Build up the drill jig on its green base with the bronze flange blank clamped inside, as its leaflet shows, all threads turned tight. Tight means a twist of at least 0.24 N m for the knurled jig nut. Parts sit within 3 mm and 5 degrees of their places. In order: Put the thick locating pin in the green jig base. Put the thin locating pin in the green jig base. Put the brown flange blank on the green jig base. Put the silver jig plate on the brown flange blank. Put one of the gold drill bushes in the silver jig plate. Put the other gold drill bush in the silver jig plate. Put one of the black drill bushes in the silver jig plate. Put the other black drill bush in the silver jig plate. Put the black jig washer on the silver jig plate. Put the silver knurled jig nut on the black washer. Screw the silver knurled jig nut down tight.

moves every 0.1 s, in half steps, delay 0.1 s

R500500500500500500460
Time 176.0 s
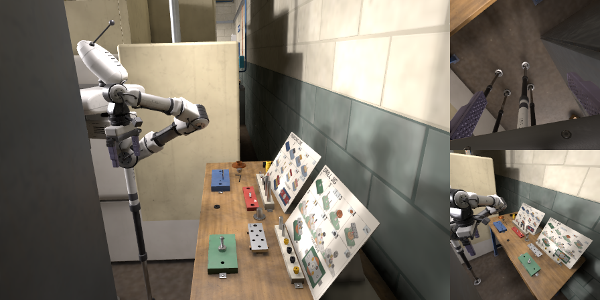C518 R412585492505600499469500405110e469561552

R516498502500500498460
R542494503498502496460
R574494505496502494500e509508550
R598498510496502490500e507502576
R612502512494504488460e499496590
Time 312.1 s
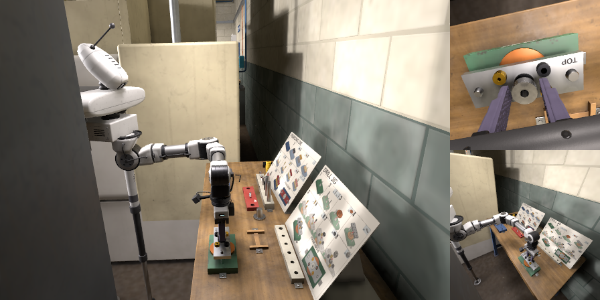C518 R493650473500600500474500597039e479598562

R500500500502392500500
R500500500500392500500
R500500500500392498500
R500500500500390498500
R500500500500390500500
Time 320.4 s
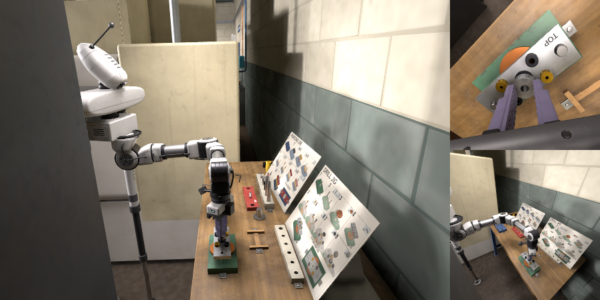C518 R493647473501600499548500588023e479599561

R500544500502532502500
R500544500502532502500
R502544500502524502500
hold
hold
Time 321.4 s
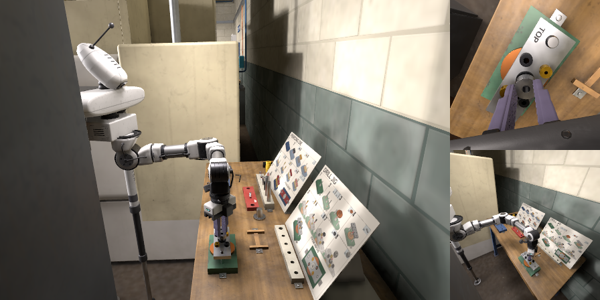C518 R493647473501600499570500571023e479599561

hold
R504550500502504502500
R506554500502508502500
R506556500502516502500
R506556500502524502500
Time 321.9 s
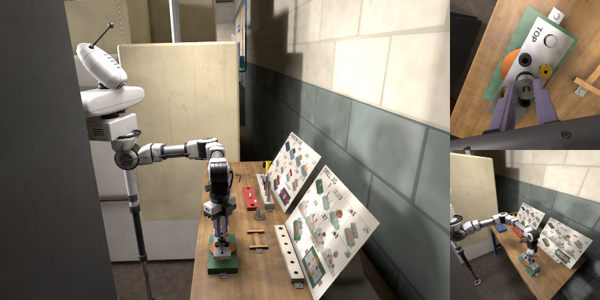C518 R493647473501600499574500568023e479599561

R506556500502528502500
R506556500502528502500
R506556500502520502500
hold
hold
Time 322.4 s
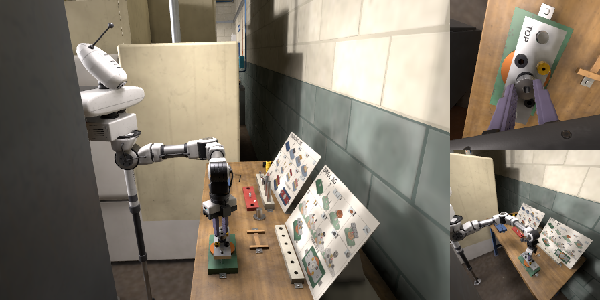C518 R493647473501600500584500555023e479599561

R506544500
R506532500
R506516500
R504496500
R504472500500502500500
R500442502500502500540
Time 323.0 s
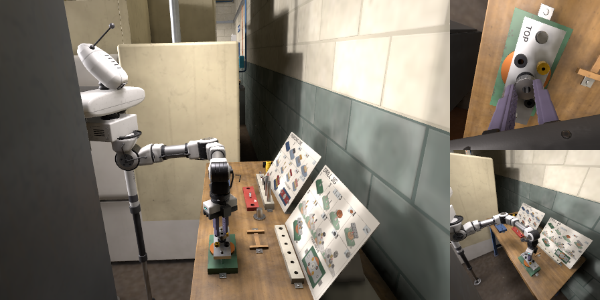C518 R493647473500600501584500554023e479598561

R488420510500502500540
R474414522500500500540
R455430539498500500540
R445452551498500500540e491464556
R449478547500500500540e489462552
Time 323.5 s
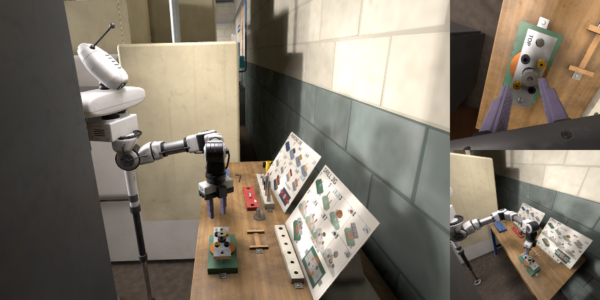C518 R486629479500600500584500554051e478588568

R461492533502500500540e489468538
R480500516502500502540e496488518
R492502506500500502540
R500502500500500502530
hold
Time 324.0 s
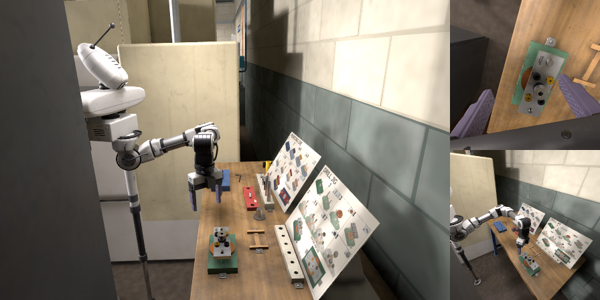C518 R480627484500600500584500554101e476584573

hold
hold
hold
hold
hold
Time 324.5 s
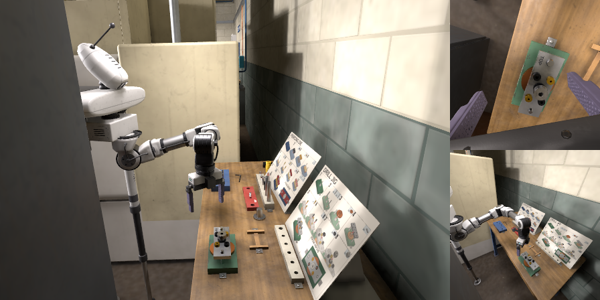C518 R480627484500600500584500554110e476584573

hold
hold
hold
hold
hold
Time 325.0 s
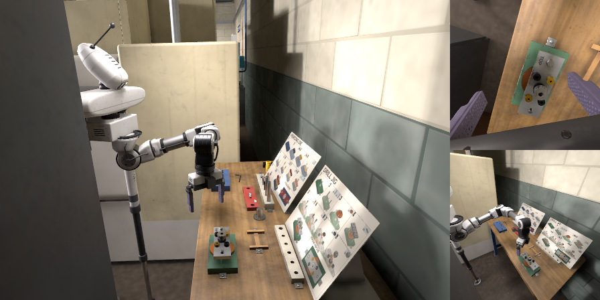C518 R480627484500600500584500554110e476584573

done
